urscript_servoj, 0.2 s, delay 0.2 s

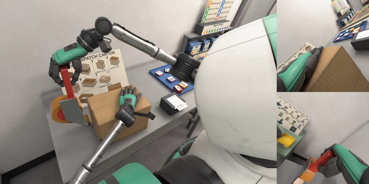R joints 90 2 -59 72 88 -69 -17, 487 194 383, 3 22 -97, 14 96 23, 16, tips 16 28 125, 23 59 125, 7 60 125, -10 43 56, -22 41 51. L joints 37 30 -59 118 9 -53 38, 464 -59 137, 34 -24 -91, -73 54 -42, 30, tips 57 -104 74, 27 -144 97, 5 -154 102, -18 -146 97, -40 -123 85. Torso joints 281. Base. Camera 48 226 692, 59 -46 -66, -56 -82 7
servoj([1.5629, 0.0414, -1.0373, 1.2570, 1.5445, -1.1961, -0.2930]) # right
rq_move(212) # right
set_thumb([0.016, 0.028, 0.125]) # right
set_index([0.023, 0.059, 0.125]) # right
set_middle([0.007, 0.060, 0.125]) # right
set_ring([-0.010, 0.043, 0.056]) # right
set_little([-0.022, 0.041, 0.051]) # right
servoj([0.6506, 0.5256, -1.0357, 2.0591, 0.1637, -0.9285, 0.6717]) # left
rq_move(175) # left
set_thumb([0.057, -0.104, 0.074]) # left
set_index([0.027, -0.144, 0.097]) # left
set_middle([0.005, -0.154, 0.102]) # left
set_ring([-0.018, -0.146, 0.097]) # left
set_little([-0.040, -0.123, 0.085]) # left
set_torso([0.281])
set_base([0.000, 0.000, 0.0000])

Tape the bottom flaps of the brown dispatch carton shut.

servoj([1.6481, 0.0378, -1.0617, 1.1824, 1.5712, -1.3766, -0.2888]) # right
rq_move(252) # right
set_thumb([0.019, 0.063, 0.110]) # right
set_index([0.020, 0.043, 0.119]) # right
set_middle([0.005, 0.045, 0.117]) # right
servoj([0.6625, 0.5163, -1.0433, 2.0379, 0.1865, -0.9546, 0.6618]) # left
rq_move(216) # left
set_thumb([0.057, -0.103, 0.075]) # left
set_index([0.024, -0.135, 0.105]) # left
set_middle([0.006, -0.150, 0.106]) # left
set_ring([-0.018, -0.145, 0.098]) # left
set_base([0.000, 0.000, -0.0003])
